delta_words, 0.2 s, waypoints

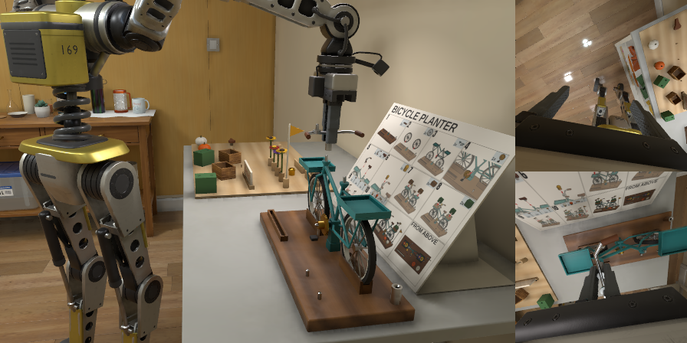R 142 171 774, -2 100 -1, 18 -1 -98, 12. L -492 22 1494, 0 100 0, 88 0 -47, 110. Base. Camera 404, 0 30 95, 100 -1 0

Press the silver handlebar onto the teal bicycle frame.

R left 2 down 4 away 2 close 12 L right 0 B500500500
